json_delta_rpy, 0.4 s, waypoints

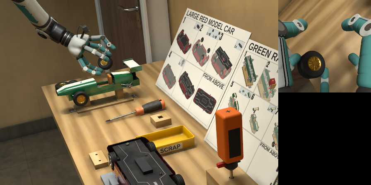R 587 434 83, 72 -37 -58, -60 8 -80, 101, tips 0 -58 146, 55 -18 147, 34 47 147, -35 48 147, -55 -18 146. Base. Camera 218 -1226 628, 26 89 -38, 94 -32 -11

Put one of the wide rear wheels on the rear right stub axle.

{"arm": {"position": {"x": 2.5, "y": -15.3, "z": -5.0}, "rotation": {"roll": 27.6, "pitch": -0.3, "yaw": -26.8}, "grip": 0.62, "thumb": {"thumb_x": 0.0, "thumb_y": 0.2, "thumb_z": 0.0}, "index": {"index_x": 0.3, "index_y": -0.2, "index_z": 0.0}, "middle": {"middle_x": 0.0, "middle_y": -0.1, "middle_z": 0.1}, "ring": {"ring_x": 0.5, "ring_y": -3.1, "ring_z": 0.0}, "little": {"little_x": 0.9, "little_y": 1.9, "little_z": 1.0}}}
